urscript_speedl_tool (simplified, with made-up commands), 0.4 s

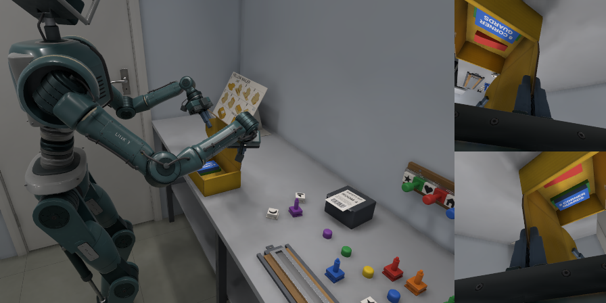R 52 517 1052, -4 76 65, -100 -1 -4, 2. L -74 518 1315, 49 75 -44, 66 2 75, 2. Base. Camera 1456, 0 44 90, 100 0 0

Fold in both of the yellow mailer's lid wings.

right: speedl(in_tool([-0.004, 0.041, 0.005, 0.64, -0.02, 0.69]), a=5)
right: rq_move(254)
left: speedl(in_tool([-0.001, -0.039, 0.006, -0.63, -0.01, -0.70]), a=5)
left: rq_move(255)
set_base([0.000, 0.000, 0.000])
